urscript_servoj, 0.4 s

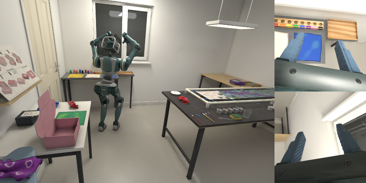R joints 152 28 -93 84 -82 108 -113, 421 -168 1391, 68 -22 -70, 31 95 0, 60. L joints 150 28 -89 83 96 -110 68, 423 169 1390, 67 22 -71, 31 -95 0, 60. Torso joints 354. Base. Camera -1903 -872 1497, 91 21 -35, 24 -97 6
servoj([2.6578, 0.4946, -1.6165, 1.4646, -1.4294, 1.8837, -1.9645]) # right
rq_move(116) # right
servoj([2.6152, 0.4925, -1.5604, 1.4532, 1.6781, -1.9254, 1.1807]) # left
rq_move(116) # left
set_torso([0.354])
set_base([0.000, 0.000, 0.0000])

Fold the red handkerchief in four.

servoj([2.6570, 0.4901, -1.6176, 1.4610, -1.4298, 1.8844, -1.9648]) # right
servoj([2.6140, 0.4961, -1.5603, 1.4549, 1.6776, -1.9237, 1.1796]) # left
set_base([-0.016, -0.005, -0.0855])
